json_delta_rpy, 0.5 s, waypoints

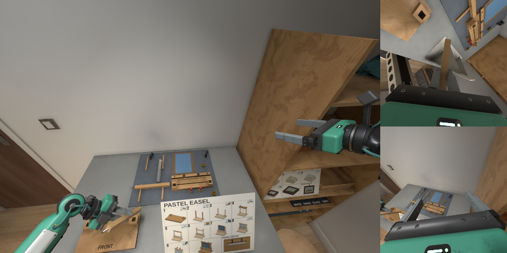R 438 -359 608, 82 38 -43, 43 -90 2, 110. L 383 231 229, 0 -70 -71, 60 -57 57, 18. Base. Head -6 38. Camera 139 -9 882, 78 -8 -62, -10 -99 0

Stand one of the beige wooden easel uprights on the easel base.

{"right": {"position": {"x": 0.0, "y": 0.0, "z": 0.1}}, "left": {"position": {"x": 2.5, "y": 24.5, "z": -19.3}, "rotation": {"roll": 1.7, "pitch": 14.8, "yaw": 15.3}, "grip": 0.01}, "base": {"forward": 0.0, "left": -0.1, "turn_left": 0.0}}
